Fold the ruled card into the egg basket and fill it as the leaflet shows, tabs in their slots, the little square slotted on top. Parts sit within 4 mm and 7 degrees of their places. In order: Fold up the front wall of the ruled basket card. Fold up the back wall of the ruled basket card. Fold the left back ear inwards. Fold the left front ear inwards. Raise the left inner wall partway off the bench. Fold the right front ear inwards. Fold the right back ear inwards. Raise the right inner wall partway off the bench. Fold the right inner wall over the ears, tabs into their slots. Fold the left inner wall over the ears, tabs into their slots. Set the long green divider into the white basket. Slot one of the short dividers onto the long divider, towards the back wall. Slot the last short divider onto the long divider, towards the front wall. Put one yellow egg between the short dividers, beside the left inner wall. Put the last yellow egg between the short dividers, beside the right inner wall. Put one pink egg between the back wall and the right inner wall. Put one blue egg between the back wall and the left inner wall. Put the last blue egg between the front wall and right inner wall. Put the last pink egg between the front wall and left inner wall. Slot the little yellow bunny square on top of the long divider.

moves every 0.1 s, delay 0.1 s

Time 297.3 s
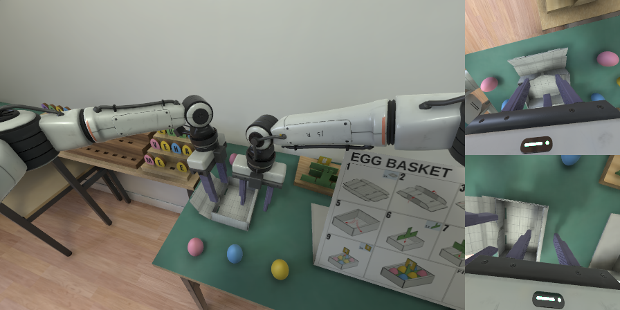C540 R518616331500600500595500470060e574521287 L490610339514599496545498589068e414541308

R523482492498500496500 L486479505505534501500
R523493492498500495500 L479486507505534502460e491491496
R513499496 L476492508505534502473e490493496
L474497508504534502500e488498495
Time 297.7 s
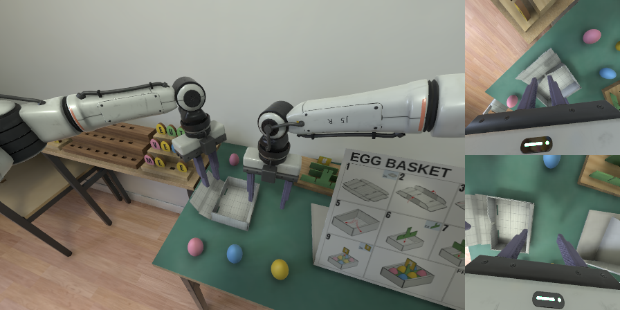C540 R526611328505600499595495469080e578516285 L482603342510599497583493555014e410537307

R500501500 L473501509503534502500e487501494
L474505508503534502500e488501494
L478512507503535502500e490503495
L483517506503534502500
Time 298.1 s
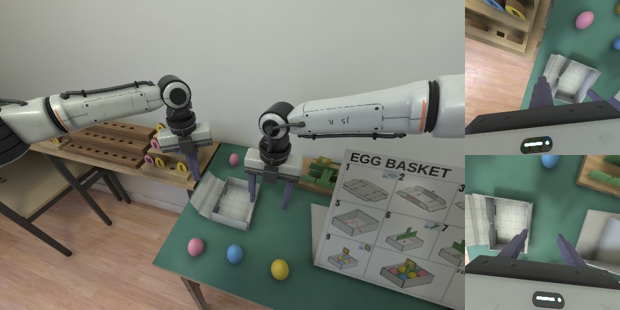C540 R527611328505600498595495470080e578516285 L471605345506600498600494507000e405537304

L489524504503533502500
L494528502502527502500
L497526501501515501500
L499520500
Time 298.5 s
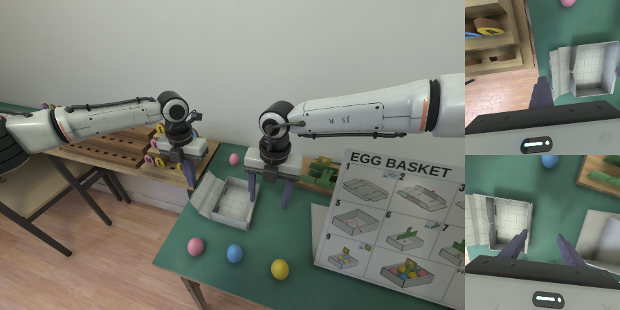C540 R527611328505600498595495470080e578516285 L468616347503600499595497469000e405542304

L500511500
hold
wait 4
L500499501
hold
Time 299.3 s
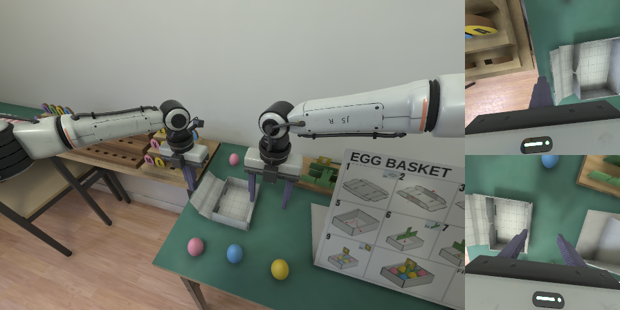C540 R527611328505600498595495470080e578516285 L468618347503600499595497469000e405543304

hold
hold
R500502501
R500505502
R500508501
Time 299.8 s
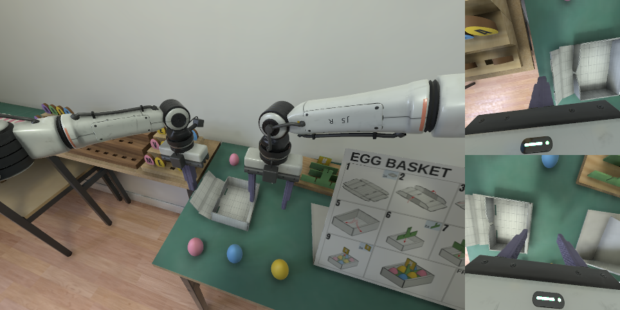C540 R526612328505600498595495470080e578517286 L468618347503600499595497469000e405543304

R500510500 L502498499
R500511500 L513491496
R500512500 L525484493
R501512500 L530483492500499501500e519490509
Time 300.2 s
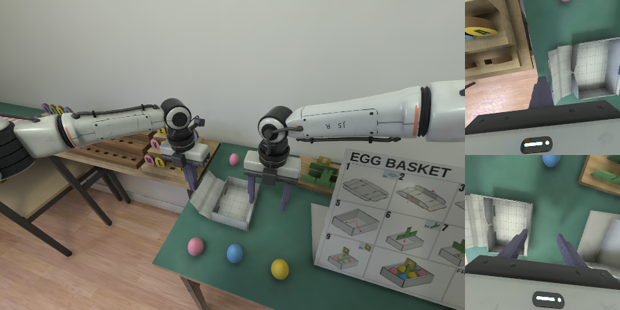C540 R526614329504600499595496470079e578519286 L472616346503600499595497469000e408542306

L531486491e520489509
L530490491
L529494492499501499524
L524499493498501494500
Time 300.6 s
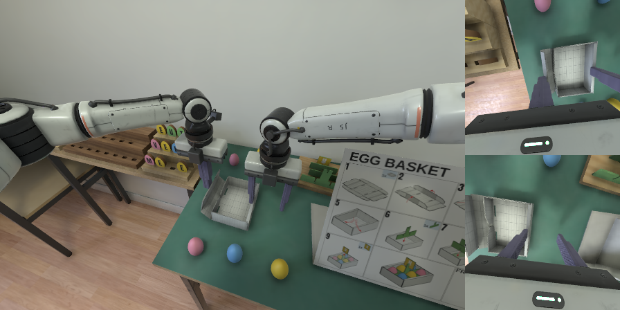C540 R526614329503600499595497470079e579519286 L484609342502600500595498470000e417539310

L517504496497500490540
L511509498497499490540
L509511498497500492523
L508512498
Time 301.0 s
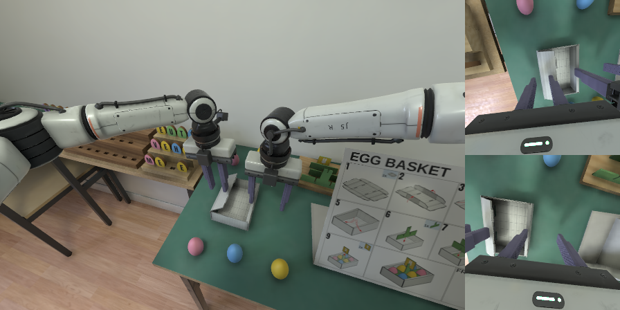C540 R526614329503600499595497470079e579519286 L491611340514599496594486470046e414543309

L507514499
L505515500501500503500
L500515501502500507500
L496516502502500509500
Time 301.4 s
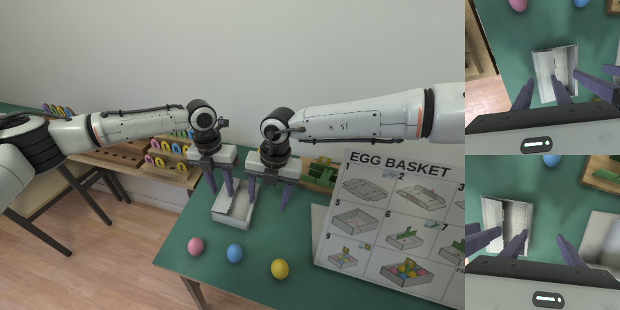C540 R526614329503600499595497470079e579519286 L494616339513599496594486470046e418545310

L494516503503500509500
L494515503502500508500
L494513503501500506500
L496510502501500504500
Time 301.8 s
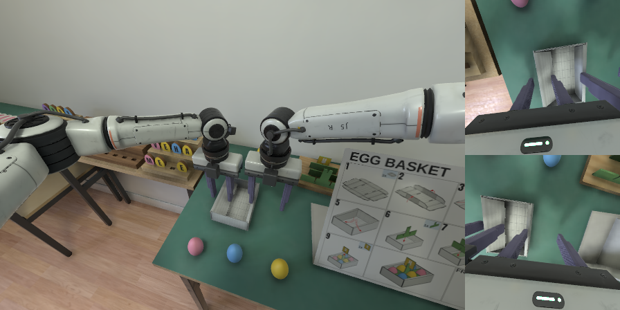C540 R526614329503600499595497470079e579519286 L492621340502600499595498469046e422545311

L496506502
hold
L497503502500500501460
L497503502500499501460
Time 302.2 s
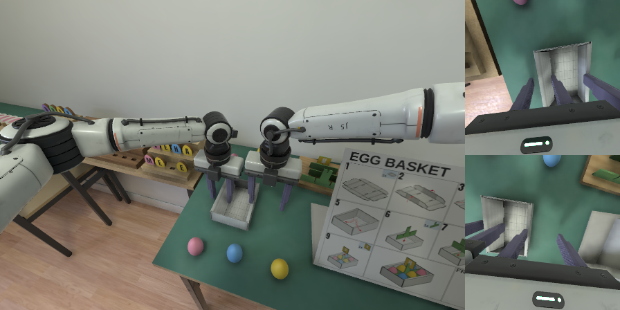C540 R526614329503600499595497470079e579519286 L492622340501600500595499469046e422546311

L497503502500499501460
L497503502500500501500
hold
L496502502500500501468
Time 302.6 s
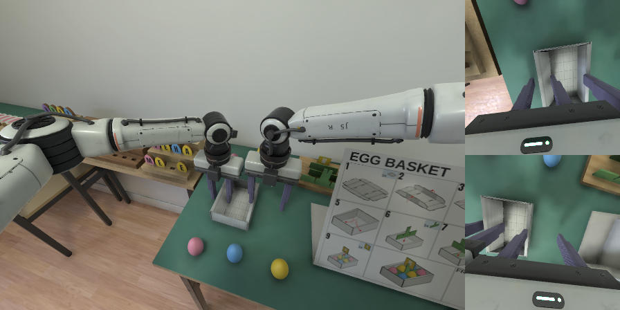C540 R526614329502600499595498470080e579519286 L492622339501600500595499469023e422546311

hold
hold
hold
hold
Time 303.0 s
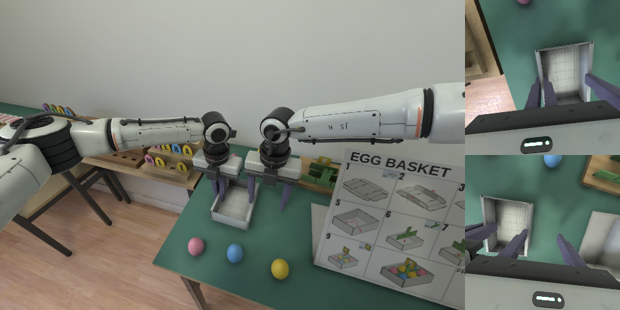C540 R526614329502600500595498470079e579519286 L491622340500600500595500470008e422546311

L502507501500500500497
L502511501
L502514501
L501516501499500500508
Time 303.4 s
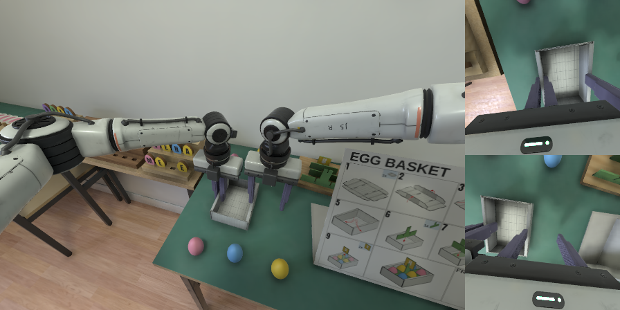C540 R526614330503600500595498470080e579519287 L491622340499600501595501470008e423546311

L501517501
L501512500499500499508
hold
hold
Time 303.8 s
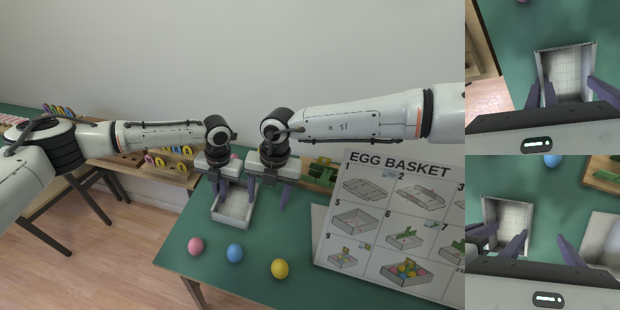C540 R526614329502600500595498470079e579519286 L491625340500600500595500470010e423547311

hold
hold
L500501501
hold
hold
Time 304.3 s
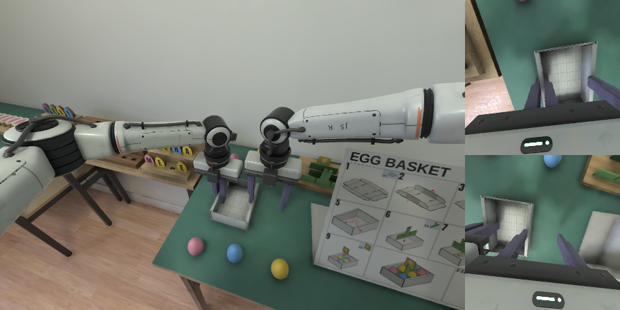C540 R526614329502600500595498470079e579519286 L491625340500600500595500470009e422547311

hold
L500501501500500500511
hold
hold
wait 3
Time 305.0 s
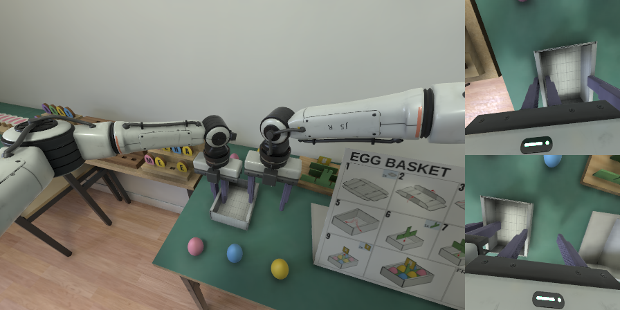C540 R526614329502600500595498470080e579519286 L491625340500600500595500470020e422547311

L500497501
L501487500
L501477500
L500470500
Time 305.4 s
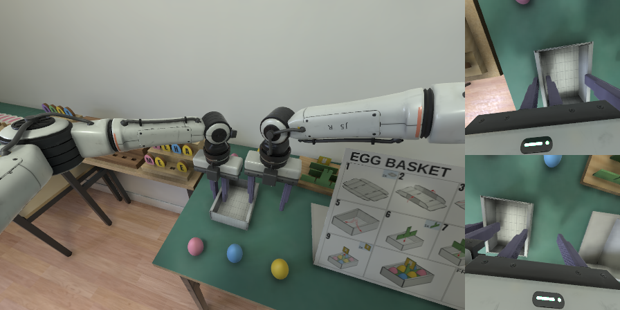C540 R526614329502600500595498470080e579519286 L491619340500600500595500470020e422545311

L498472501500500501500
L494484503
L491496504500500501500
hold
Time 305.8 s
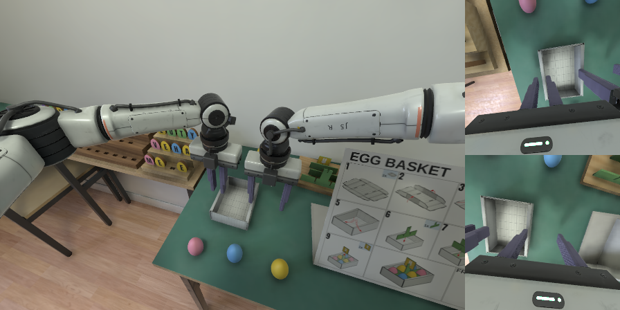C540 R526614329502600500595498470079e579519286 L489611340499600501595501470020e420541310

hold
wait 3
L500502502
L500503502
hold
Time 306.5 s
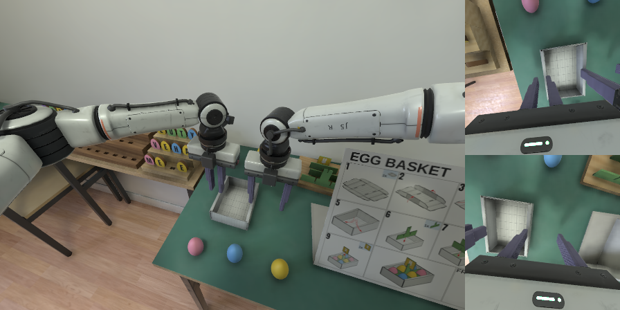C540 R526614329502600500595498470079e579519286 L488612341499600501595501470020e420541310

hold
hold
R503497499499499497500 L500502502499500501500
R504483500499496497460 L499505503
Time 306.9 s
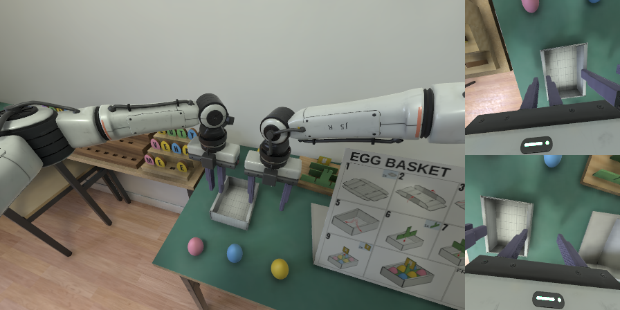C540 R526614329503600499595497470080e579519286 L488612341499600501595501470020e420541310

R511468505499484499460 L499508501
R523463510499471500460 L499509499
R536475516499466501500 L500511500
R544490520499465501500 L500512500
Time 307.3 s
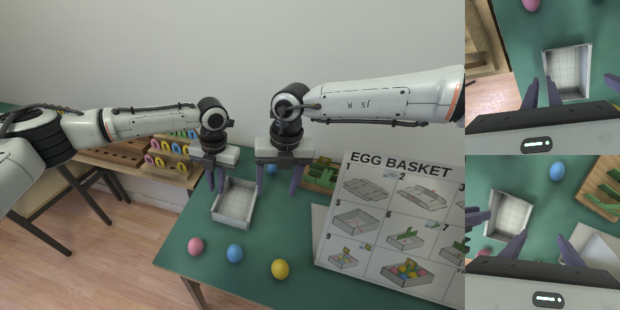C540 R536601333503600500600497506065e585515283 L488614341499600500595501469020e421543311

R548498523499465501460 L499513500
R548499524499465501477 L499510500
R549500524499464501500 L499498500
R549500523499464501500 L497484501500500501534e498488500
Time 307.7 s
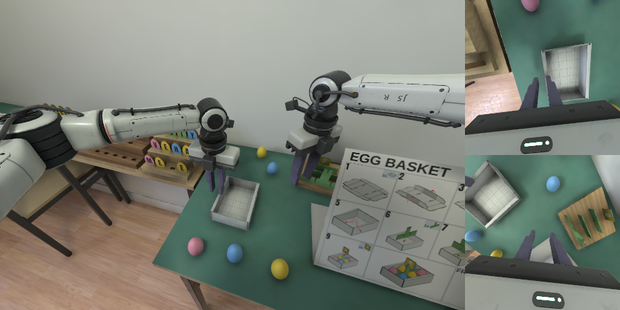C540 R557600343502600499583499556032e595520280 L488614341499600500595501470020e420543310

R548499522500464501500 L489466502
R546497521501466501500 L477458502
R536498517501473500500 L463467504
R525500512500481500500 L453478506499500499500
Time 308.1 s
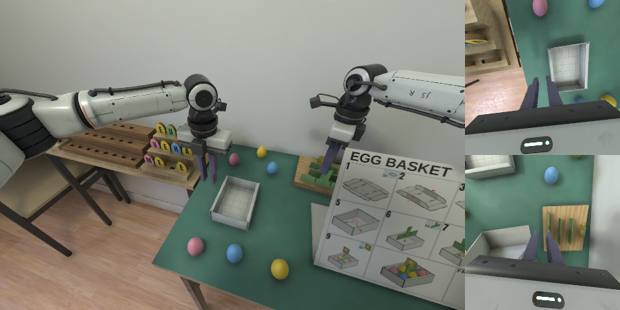C540 R576599351500600500548500588021e597525280 L478599342498600501595502470035e412535308

R513500506500489500500 L448484507
L450486506e467494482
L460489505e477494486
L473493504e485496490
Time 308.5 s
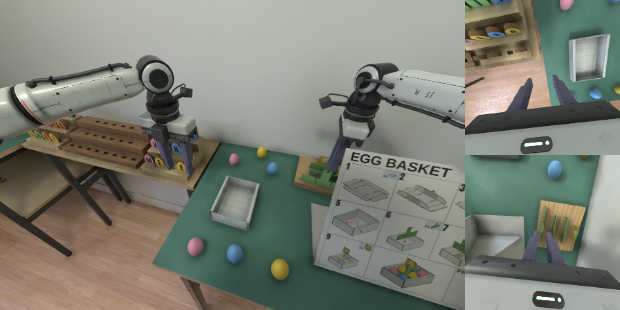C540 R579599353500600500539500592021e597526280 L458593345500600500595500470054e398533300

L486498502
hold
hold
L500500500
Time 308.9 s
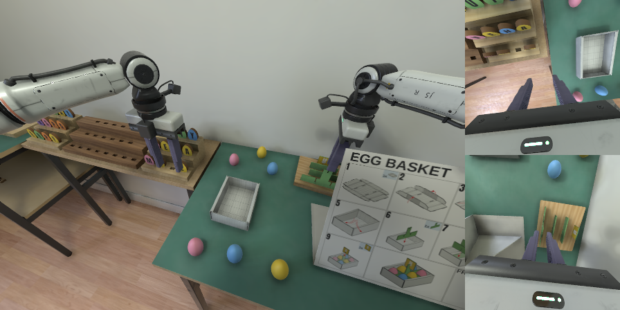C540 R579599353500600500539500592021e597526280 L454593345500600500595500469054e396533299

L500500500
hold
L500499499
hold
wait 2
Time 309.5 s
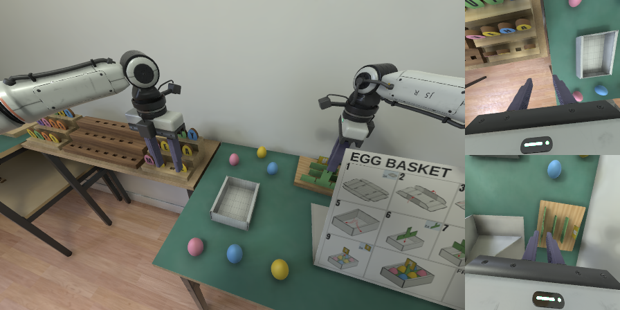C540 R579599353500600500539500592021e597526280 L454592345499600500595500470054e396533298

R500501500
Re499496500 L500501500e500498500
R500501500e499493501 Le499495500
Re500492501 Le499492500
Re501492501 Le499490500
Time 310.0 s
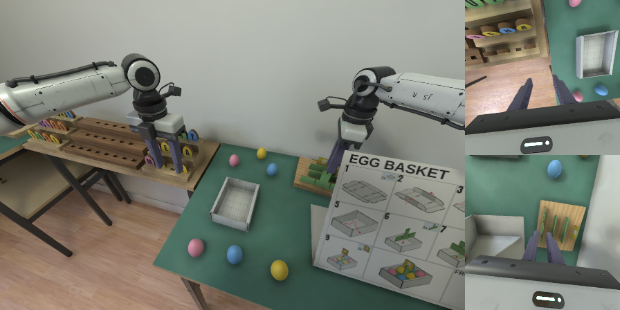C540 R579602353500600500539500592021e597527280 L454595345499600500595500470054e396534298

R500502500e501492501 Le499489500
Re500490501 Le499489500
Re499491502 Le500488499
R500500500e500492500 Le499490500
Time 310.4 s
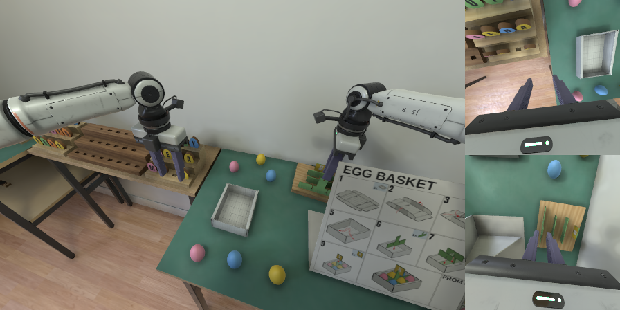C540 R579611353500600500539500592021e597531281 L454604345499600499595500470054e396537298

Re500493500 L500499500e499492500
R500499500e500494500 Le500494500
hold
hold
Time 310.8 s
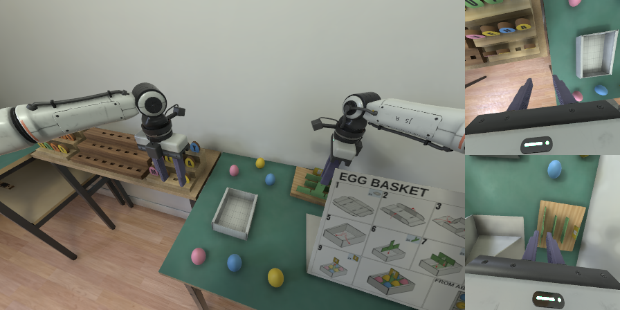C540 R579615353500600500539500592021e596533281 L454609345499600500595500470054e396539298

hold
hold
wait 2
R501500499 L501500500
R502500498 L502500500 B501500502
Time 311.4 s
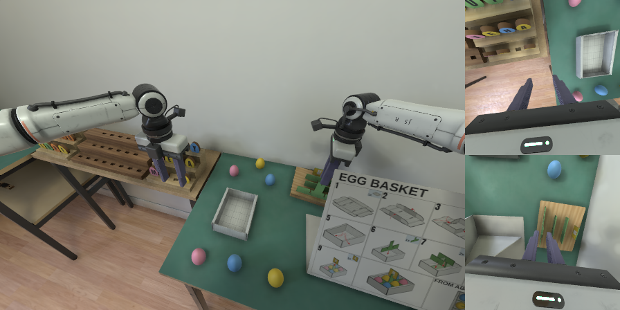C540 R579615353500600500539500592021e597533281 L454608345499600500595500470054e396539298

R503500497500501500500 L503500499 B502500505
R503500496 L503500499500501500500 B502500509
R504500494500501500500 L504500498 B503500512
R506500491500501500500 L505500498500501500500 B504500514
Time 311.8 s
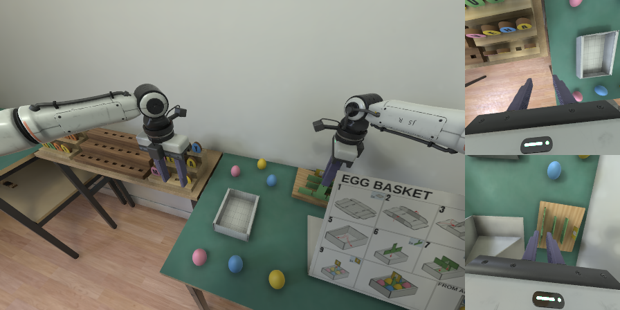C540 R580615351500600500540500591021e599533280 L456608344499600500595501469054e396539299

R510500489500502500500 L508500498500502500500 B505500516
R513500487500503500500 L511500499500503500500 B506500518
R513499486500503500500 L514500498500503500500 B506500519
R514500484500503500500 L515500498500503500500 B506500520
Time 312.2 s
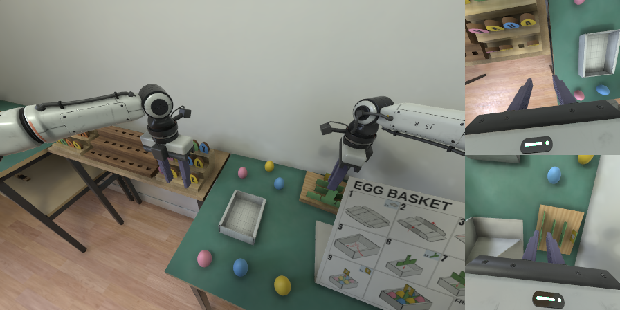C540 R585615346500600500544500590021e606531276 L460608344499600500594501466054e398540300

R515500482500504500500 L516500498500504500500 B506500522
R516500481500504500500 L516500498500504500500 B507500523
R517500480499504500500 L517500498500504500500 B507500523
R517500479499504500500 L518500498500504500500 B507500522
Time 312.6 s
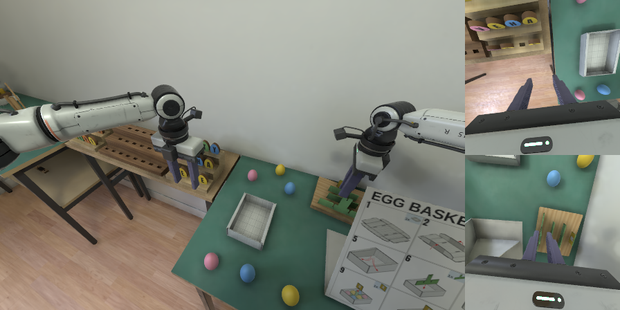C540 R591615338500600501548499587021e614530269 L467608343499600500592501461054e403540303

R517500479500504500500 L519500497500504499500e513497507 B506501522
R517500479500505500500 L518500497500504499500 B506501521
R516500480500504500500 L517500498500504500500 B506500520
R515500481499504500500 L518499498500504500500 B506500518
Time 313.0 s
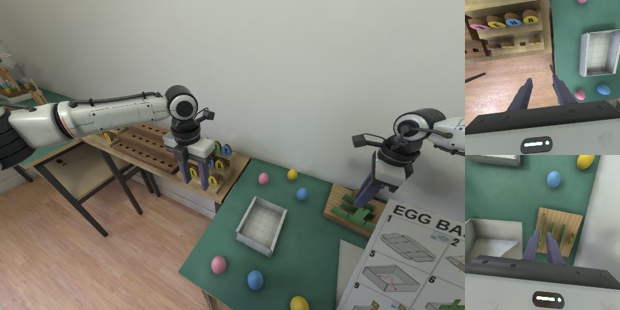C540 R599615329500600501554499584021e622529260 L475608342500600500589500455054e409539306

R515500481499504500500e511496482 L517499498500504500500 B505500516
R513500483500503500500e510496483 L515500498500504500500 B504500513
R511500485500503500500 L513500499500503500500 B503500511
R510500487500503500500 L512500499500503500500 B502500508
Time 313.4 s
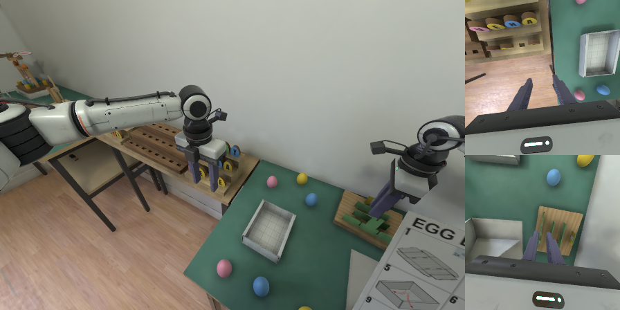C540 R605615322500600501558499581021e626528252 L482608341499600500586500450054e415539308

R508500490500502500500 L509500500 B501500505
R506500493499502500500 L507500500500501500500
R505500495 L506500500500501500500
R504500497500501500500 L505500500500501500500
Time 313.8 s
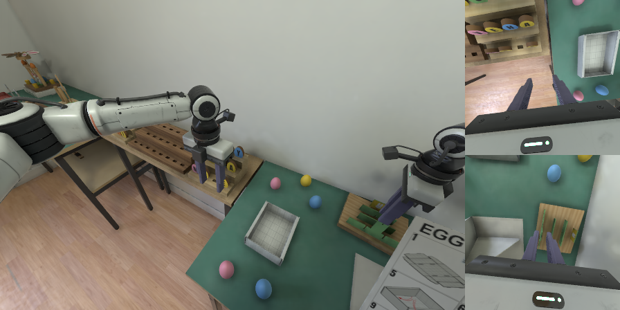C540 R608615318500600500561500579021e628528248 L486608341499600500585500447054e418539310

R502500498
hold
L500500501
hold
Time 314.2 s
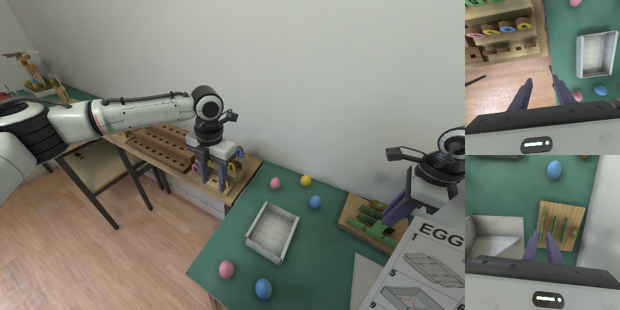C540 R609615317500600500562500579021e629528247 L486608341499600500585500447054e418539310

hold
hold
R500516499
R500531499
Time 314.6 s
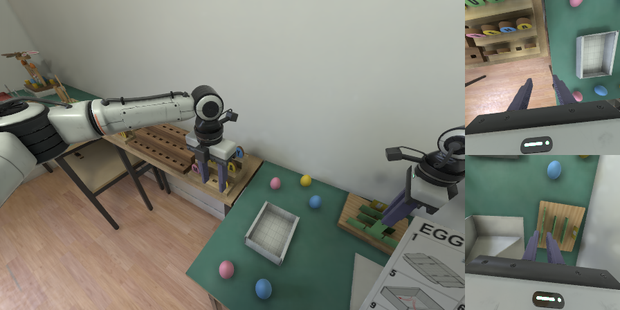C540 R609617317500600500562500579021e629529247 L486608341499600500585500447054e419539310

R500531499
R500521500
R500510500
R500503500
